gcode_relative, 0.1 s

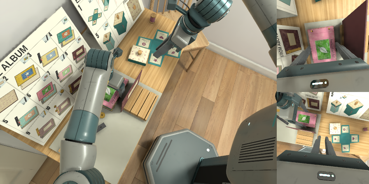R 518 -160 206, 33 6 -94, 11 -99 -2, 20. L 633 6 38, 1 -17 -99, -100 -9 1, 109. Base. Camera 433 277 732, 11 -42 -90, -86 -50 13

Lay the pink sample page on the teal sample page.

T2 G91 G1 X-0.3 Y0.1 Z-1.0 A0.0 B0.0 C0.0 S107.0
